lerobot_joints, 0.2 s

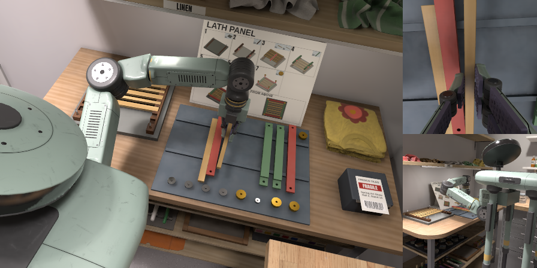R joints -20 112 79 98 66 97 -83, 635 -263 877, 0 0 -100, 4 -100 0, 12. Torso joints 501. Base. Camera -45 -306 1682, 62 12 -77, 28 -96 8
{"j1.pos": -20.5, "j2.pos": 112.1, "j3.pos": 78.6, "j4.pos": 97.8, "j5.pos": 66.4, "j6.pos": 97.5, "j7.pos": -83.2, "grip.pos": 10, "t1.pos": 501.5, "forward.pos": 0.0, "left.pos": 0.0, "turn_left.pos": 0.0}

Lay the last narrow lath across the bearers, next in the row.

{"j1.pos": -25.8, "j2.pos": 112.4, "j3.pos": 73.9, "j4.pos": 99.0, "j5.pos": 64.9, "j6.pos": 101.2, "j7.pos": -72.0, "grip.pos": 0, "t1.pos": 501.4, "forward.pos": 0.0, "left.pos": 0.0, "turn_left.pos": 0.0}
